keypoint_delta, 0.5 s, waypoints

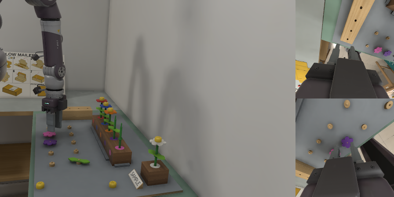R -327 405 1010, 1 100 1, -24 1 -97, 36. L -441 310 1330, 0 100 -1, 51 0 -86, 33. Base. Camera 491, 2 25 97, 100 -10 0

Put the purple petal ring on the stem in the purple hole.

R487522496501501496493500498 L500500500500500499501500500 B501500500
